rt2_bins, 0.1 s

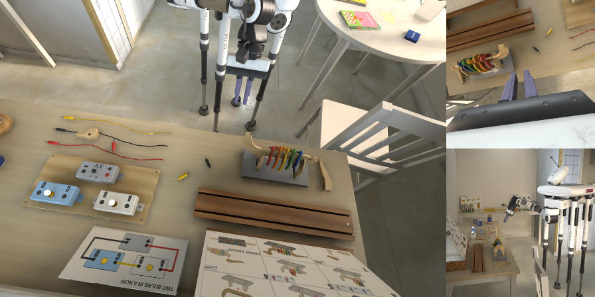R 565 -296 976, 39 -22 -89, -51 -86 -1, 15. Base. Camera 914 -536 1432, -41 24 -88, 38 92 8

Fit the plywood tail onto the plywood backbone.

0 137 142 125 131 135 131 135 128 128 128
